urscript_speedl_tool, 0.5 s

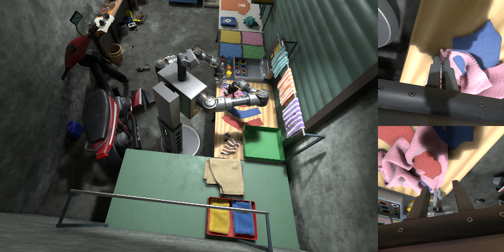R 398 1348 1092, -1 91 42, -86 21 -47, 42. L 378 1461 1270, 26 91 -34, 96 -22 15, 4. Base. Camera 2278, 2 88 48, 100 -2 0

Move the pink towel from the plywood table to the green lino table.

speedl(in_tool([0.000, 0.000, 0.000, 0.00, 0.00, 0.00]), a=5) # right
rq_move(158) # right
speedl(in_tool([0.001, -0.003, -0.018, -0.05, 0.00, -0.01]), a=5) # left
rq_move(249) # left
set_base([0.000, 0.000, 0.000])
